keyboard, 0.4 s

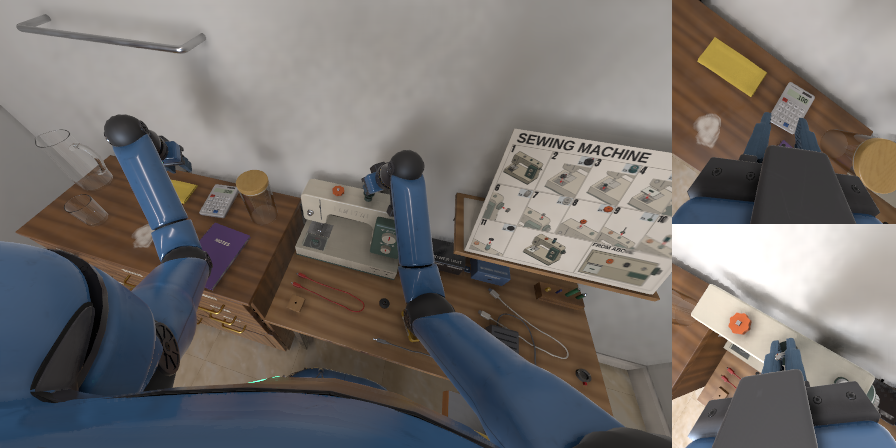R 102 571 549, -23 83 51, 92 1 40, 9. L -471 528 595, -9 87 49, 98 0 18, 36. Base. Camera 886, 0 81 59, 100 0 0

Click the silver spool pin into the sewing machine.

R> f8 j1 x9
